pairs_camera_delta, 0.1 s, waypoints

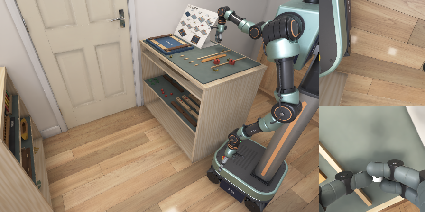R 485 -529 1627, 0 78 62, 1 -62 78, 0, tips 0 -8 129, 12 3 130, -12 16 130. L 422 359 1238, -4 81 59, -72 38 -58, 126, tips 0 75 145, 12 -74 147, -12 -74 147. Base. Camera 1480, 0 -78 -62

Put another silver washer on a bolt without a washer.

R: position x=+0 y=+27 z=+21 rotation rx=+0.0 ry=+0.4 rz=-0.1 grip=-1 thumb thumb_x=+0 thumb_y=+1 thumb_z=-1 index index_x=+0 index_y=-2 index_z=-1 middle middle_x=+0 middle_y=-1 middle_z=+0 | L: position x=+0 y=+0 z=+0 rotation rx=+0.1 ry=-0.2 rz=-0.1 | base forward=+0 left=+0 turn_left=+0.0
